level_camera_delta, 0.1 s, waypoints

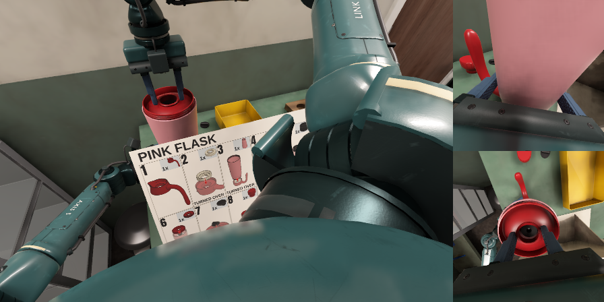R -139 254 399, 0 100 0, 95 0 32, 51. L -140 459 399, 74 21 64, 65 1 -76, 107. Base. Head -51 48. Camera 542, 0 75 67, 100 0 0

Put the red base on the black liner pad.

R501499499501574499490 L499501499499500500490 B500500500 E503500
